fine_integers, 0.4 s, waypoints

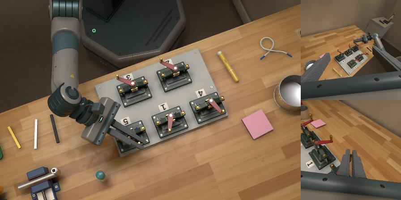R 527 -634 936, 82 12 -55, 15 -99 0, 7. L 599 -53 1321, 1 -89 -45, -89 -21 41, 128. Camera 674 -768 2064, -17 22 -96, 83 55 -2
52721,-63410,93600,-26999,-1973,-14496,708,59911,-5270,132147,18043,-10878,6776,12800

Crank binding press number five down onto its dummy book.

44925,-66194,93600,-27013,-1904,-14520,0,59915,-5296,132147,18023,-10882,6785,12800
